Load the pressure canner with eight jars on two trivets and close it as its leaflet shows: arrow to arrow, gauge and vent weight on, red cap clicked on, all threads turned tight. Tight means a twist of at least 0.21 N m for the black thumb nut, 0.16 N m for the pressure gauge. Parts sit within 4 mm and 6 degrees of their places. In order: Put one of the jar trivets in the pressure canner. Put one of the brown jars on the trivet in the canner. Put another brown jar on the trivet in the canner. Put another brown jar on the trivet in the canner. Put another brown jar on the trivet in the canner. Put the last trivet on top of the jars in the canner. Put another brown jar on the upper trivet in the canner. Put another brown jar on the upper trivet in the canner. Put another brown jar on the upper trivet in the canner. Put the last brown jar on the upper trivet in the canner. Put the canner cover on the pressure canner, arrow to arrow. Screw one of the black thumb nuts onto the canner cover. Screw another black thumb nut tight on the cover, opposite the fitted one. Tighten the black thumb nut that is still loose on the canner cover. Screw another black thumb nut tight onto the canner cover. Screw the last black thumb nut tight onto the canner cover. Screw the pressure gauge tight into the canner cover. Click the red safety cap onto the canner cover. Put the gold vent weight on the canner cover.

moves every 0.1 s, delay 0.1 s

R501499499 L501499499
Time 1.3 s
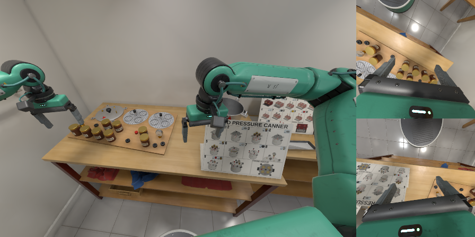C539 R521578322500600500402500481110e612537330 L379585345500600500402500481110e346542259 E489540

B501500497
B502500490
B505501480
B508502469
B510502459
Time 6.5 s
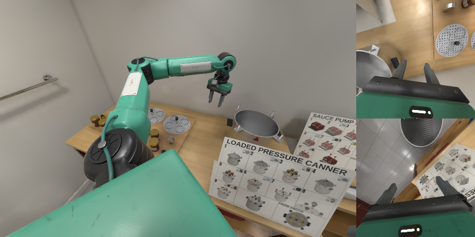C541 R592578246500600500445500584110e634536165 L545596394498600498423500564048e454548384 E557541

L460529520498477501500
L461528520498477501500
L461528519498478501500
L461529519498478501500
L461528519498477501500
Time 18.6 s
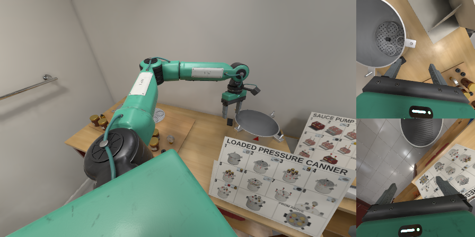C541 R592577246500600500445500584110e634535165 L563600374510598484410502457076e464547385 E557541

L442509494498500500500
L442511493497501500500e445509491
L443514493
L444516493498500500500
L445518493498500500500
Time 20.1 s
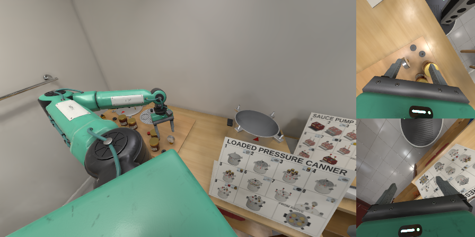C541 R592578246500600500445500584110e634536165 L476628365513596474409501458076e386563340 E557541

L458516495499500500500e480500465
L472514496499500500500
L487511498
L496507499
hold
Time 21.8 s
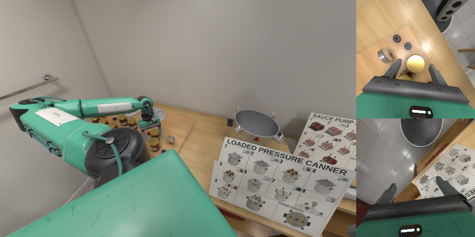C541 R592577247500600500445500584110e634536165 L464637363513595472409500458076e380563330 E557541

L500515499
L499510499
L499504499
hold
L500499498
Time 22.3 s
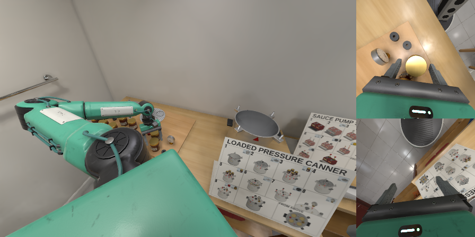C541 R592578247500600500445500584110e634536165 L464643363513595472409500458076e381563331 E557541

L500499498500500500460
L500499499500500500460
L500499499500500500460
L500499499500500500460
L500499499500500500490
L500499499500500500490
L499499499500500500490
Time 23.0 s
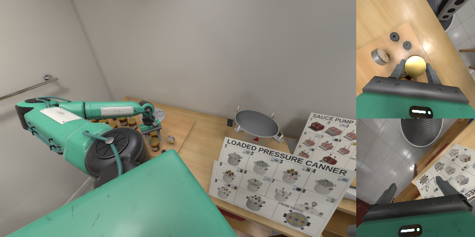C541 R592578247500600500445500584110e634536165 L464643363513595472409500458056e381563332 E557541

hold
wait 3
L500493499
L500485498
L500472498e497500494
L502460498e496501493
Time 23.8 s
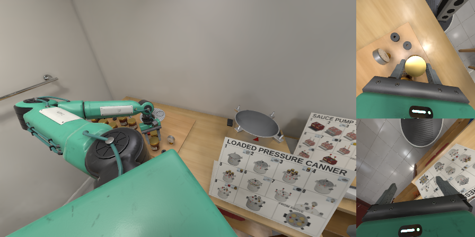C541 R592578247500600500445500584110e634536165 L464639363513595472409500458056e380563330 E557541

L510452499e501501502
L520451499e507500514
L533458499e516500529
L543468499e524499540
L550475499e530498546
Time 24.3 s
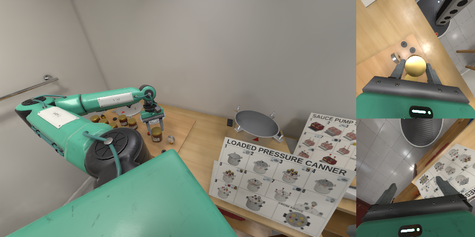C541 R592578247500600500445500584110e635536165 L474617363513595472409500458056e386563340 E557541

L552478499
L552480498
L552480498
L552480498
L552480498
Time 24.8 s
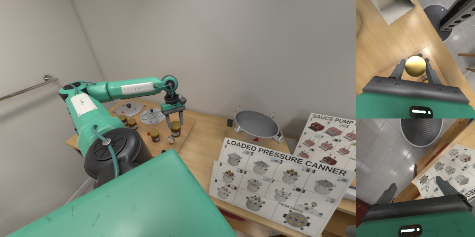C541 R592578246500600500445500584110e634536165 L502607363513595472409500458056e406560363 E557541

L552480498
L552480499
L552479499
L552480498
L553480498
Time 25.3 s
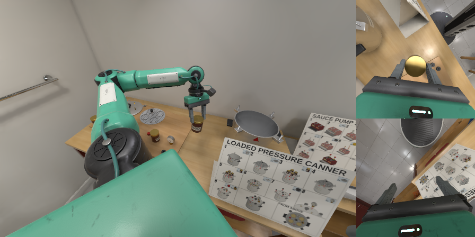C541 R592578246500600500445500584110e634536165 L530596364513595472409500458056e433555379 E557541

L553481499
L553482499e556485512
L553484498
L554486498
L555488499
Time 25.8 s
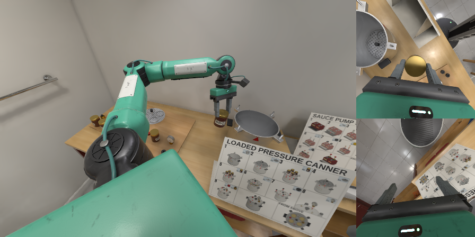C541 R592577246500600500445500584110e634536165 L561587364513595472409500458056e462548385 E557541

L554491499
L555494499
L555497499e557493492
L555498500
L555499500
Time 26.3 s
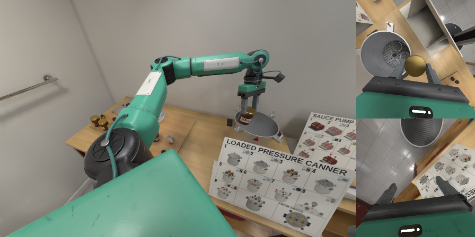C541 R592577246500600500445500584110e633535165 L591584364513595472409500458056e492544382 E557541

L555502499
L552509500
L547518500
L531534500
L514547500
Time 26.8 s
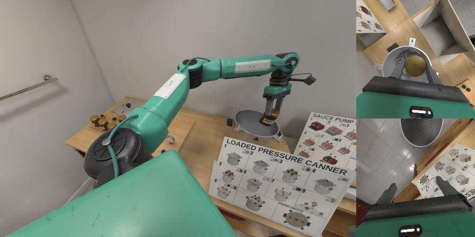C541 R591577246500600500445500584110e633535165 L615590364513595472409500458056e516547374 E557541

L502555502e507524499
L498556502
L498555501
L498554500
L498550499
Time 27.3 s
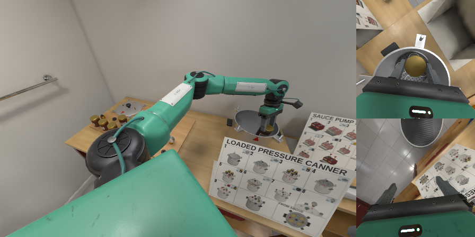C541 R591578246500600500445500584110e633536165 L618622364513595472409500458056e517561373 E557541

L498542499
L499529499
L499517499
L499507500
hold
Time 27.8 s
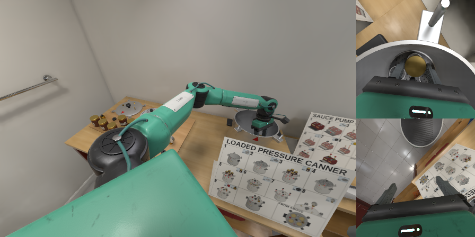C541 R591578246500600500445500584110e633536165 L617637364513595472409500458056e518568372 E557541

hold
hold
hold
L498498499
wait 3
L498501500499500500500
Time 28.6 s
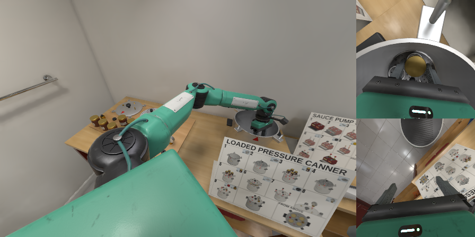C541 R591578246500600500445500584110e633536165 L617637364513595472409500458056e518568372 E557541

L497505499498500499500
L497509499
L498510499499500499500
L498508499
L499507499500500500518
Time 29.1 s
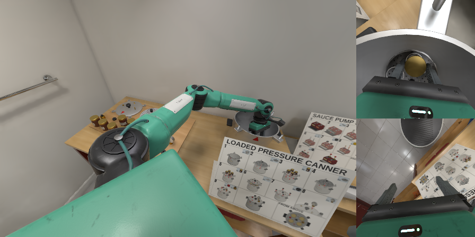C541 R591578246500600500445500584110e633536165 L617642364514594470409500458056e517571372 E557541

hold
L499501499
hold
hold
hold
L499493500
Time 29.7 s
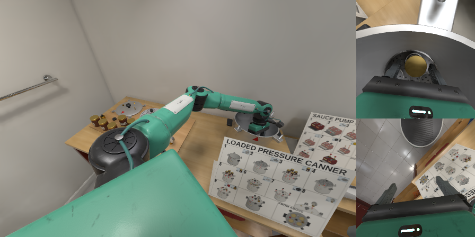C541 R591578246500600500445500584110e633536165 L617643364514594470409500458074e518572372 E557541

L499485500
L499472500
L498462499
L499451499e498475503
L498447499e499473502
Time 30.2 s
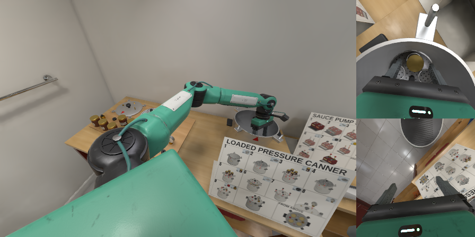C541 R591577246500600500445500584110e633535165 L617627364514594470409501458074e516563374 E557541

L497444500e499474502
L493445500
L480453501501500501500
L466461503502500501503
L453475505503500501500
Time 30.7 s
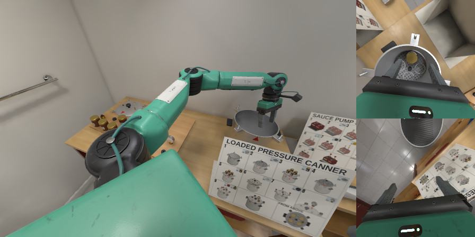C541 R591578246500600500445500584110e633536165 L606601365514595473409501458077e508551378 E557541

L446488507504500502500
L444496507504501503500
L443499506504501503500
L443500506504500503500e453495508
L443500506505500503500e451498506
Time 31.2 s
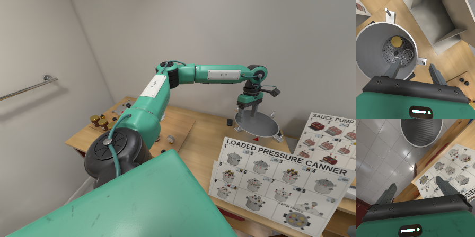C541 R592577246500600500445500584110e633536165 L580599368510597480409501458077e482548385 E557541

L443502506505500503500e451502504
L443505506504500503500e452502501
L443507506504500503500
L444509506505500503500
L445511506505500502500
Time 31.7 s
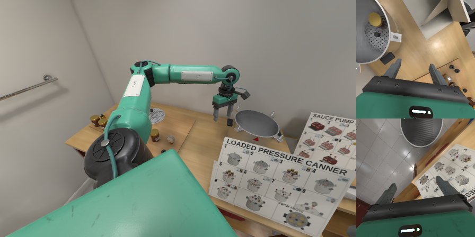C541 R592577246500600500445500584110e634536165 L551602372506599488409501458077e455550385 E557541

L445513505504500502500
L446514505504500503500
L447516506505500503500
L447517506505500503500
L447518505505500503500
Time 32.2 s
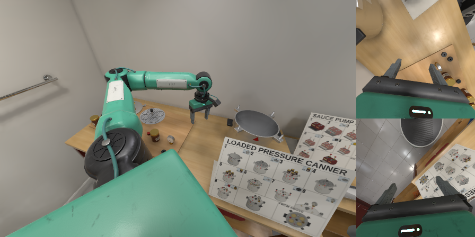C541 R592577246500600500445500584110e634536165 L523610375503600497409501458077e428556377 E557541

L447517505505500503500
L447517505504500502500
L447517505504500502500
L448517505505500503500e458508467
L448517505505500503500
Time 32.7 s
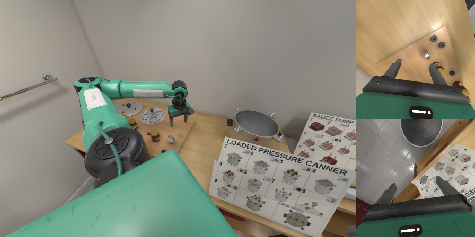C541 R592577246500600500445500584110e634536165 L495620378498600505409501458077e404560361 E557541

L448517505505500502500
L448517505505500502500
L448517505505500503500e468502460
L453515505504500503500
L461514504504500502500
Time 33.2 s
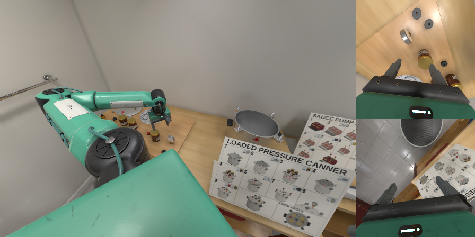C541 R592577247500600500445500584110e634536165 L468630382494599513409500458077e386561340 E557541

L474513502
L488511500502500501500
L496506500
hold
hold
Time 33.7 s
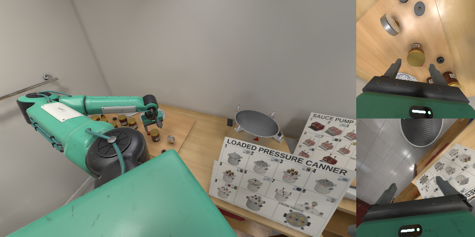C541 R592577247500600500445500584110e634536165 L461635382493598516409500458077e383560335 E557541

hold
hold
hold
L501499499
hold
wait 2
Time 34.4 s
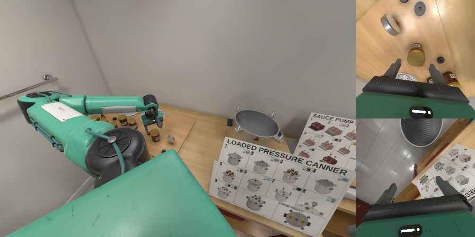C541 R592577247500600500445500584110e634536165 L461635382493598516409500458077e383560335 E557541

L500503498
L500507498
L500513499e501503503
L500516499
L500514499
L500510498
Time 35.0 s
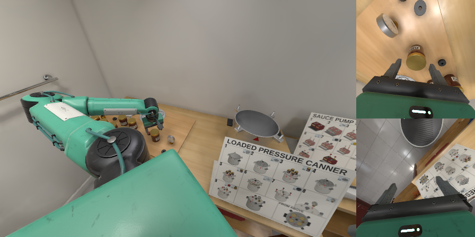C541 R592577247500600500445500584110e634536165 L461642382493598516409500458077e384560337 E557541

L500505498
hold
hold
L499499499500500500460
L499499499500500500460
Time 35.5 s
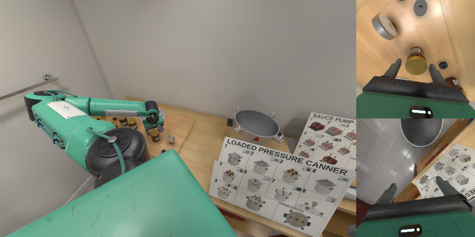C541 R592577247500600500445500584110e634536165 L461643382493598516409500458076e384560338 E557541

L499499499500500500460
L500498499500500500460
L500498499500500500490
L500498499500500500490
L500498499500500500490
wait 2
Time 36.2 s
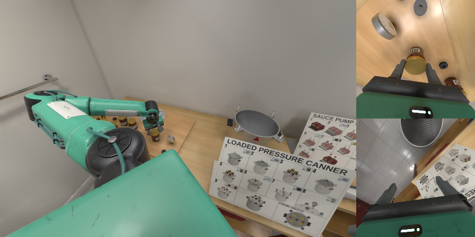C541 R592577246500600500445500584110e634536165 L461643382493599515409500458056e384560338 E557541

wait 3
L500493498
L501485498
L505473499e499503498
L511463500e502504503
L521457501e509503514
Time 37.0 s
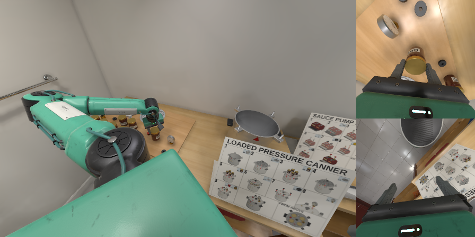C541 R592578246500600500445500584110e634536165 L463634383493599515409500458056e384561337 E557541

L531458501e517502526
L540462502e525501536
L545467502e533498542
L548473502e539496544
L550476503e543496543
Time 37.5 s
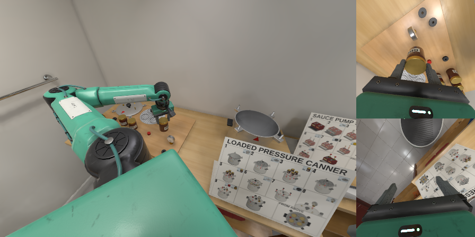C541 R592577246500600500445500584110e634536165 L484615384493599515409500458056e398560355 E557541

L551478503
L551478502
L551478502
L551478502
L550478502
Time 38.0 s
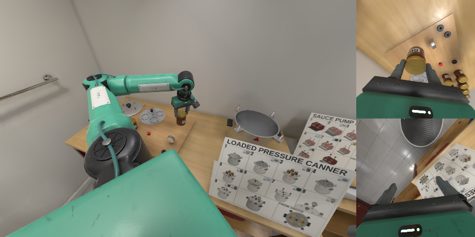C541 R592578246500600500445500584110e634536165 L509606386493599515409500458056e423557374 E557541

L551478502
L551478502
L551478503e554485515
L550478502e553486512
Re501502501 L550477502e554487509
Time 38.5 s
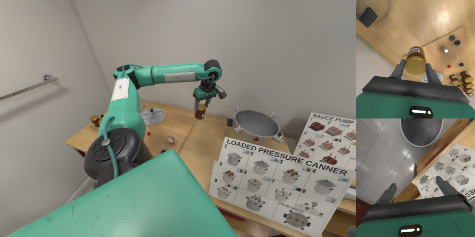C541 R592577246500600500445500584110e634535165 L536594389493599515409500458056e450550384 E557541

L551481502e554487505
L552483503
L553484503
L554487502
L554493503
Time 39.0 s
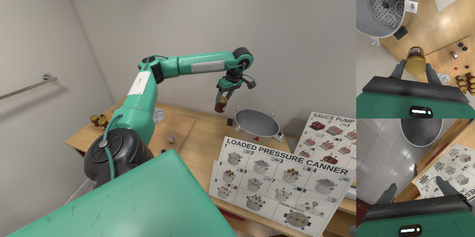C541 R592577246500600500445500584110e634536165 L567585391493599515409500458056e479544384 E557541

L554496503
L554498503
L554501503
L550510503
L545521503
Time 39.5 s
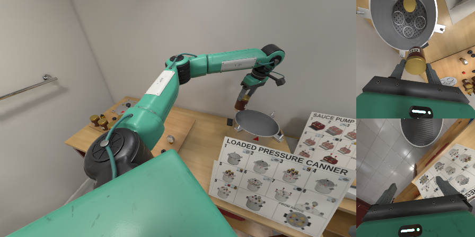C541 R591577246500600500445500584110e633536165 L595586393492599515409499458056e507543377 E557541

L529536502
L513548501
L501554501
L498555500e503523500
L498554500
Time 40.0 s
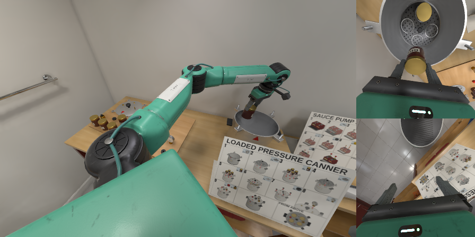C541 R591577246500600500445500584110e633536165 L604607394493598516409500458056e515553375 E557541

L499552499
L499548498
L499541499
L498529499
L498516499
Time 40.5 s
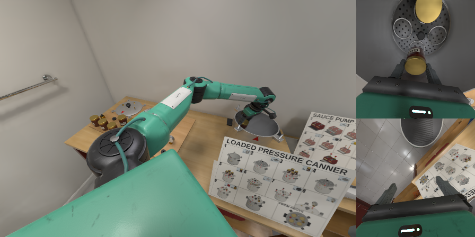C541 R591577246500600500445500584110e633536165 L603635394493598516409500458056e516565374 E557541

L499506499
hold
hold
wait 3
L498498499
hold
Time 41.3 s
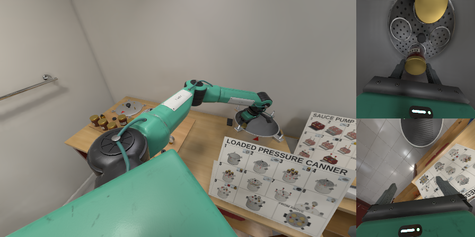C541 R591577246500600500445500584110e633536165 L603637394493598516409500458056e516566374 E557541

hold
hold
L498501499
L497505499499500499500
L497508499
L498508499
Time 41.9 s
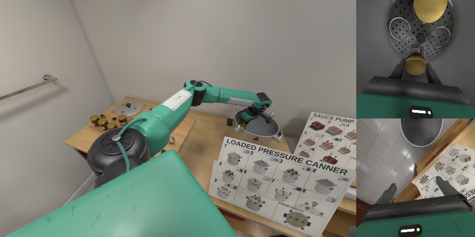C541 R591577246500600500445500584110e633536165 L603639394493599515409500458056e515567374 E557541

L499507499500500499500
L500506499500500499518
L499503499
hold
hold
